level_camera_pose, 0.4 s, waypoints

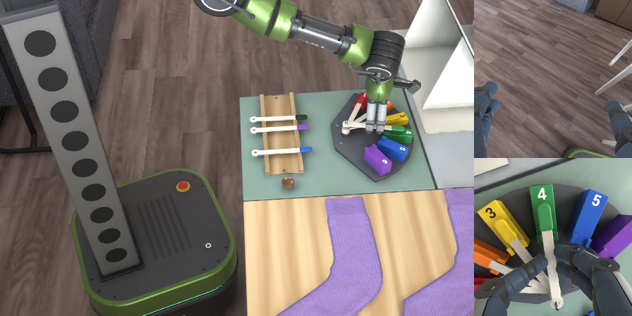R 246 950 1019, -1 100 -10, -21 -10 -97, 7, tips 0 -15 145, 12 9 147, -12 9 146. L -242 789 1699, 60 71 36, 51 0 -86, 126, tips 0 75 145, 12 -74 147, -12 -74 147. Base. Camera 1780, -5 71 70, 100 7 0
R562738505499600490479490403007t500500500i500500500m500500500 L440697675560571536551500414126t500500500i500500500m500500500 B500500500

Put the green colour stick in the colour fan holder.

R561739505499600490479490403000t500514494i500488495m500489495
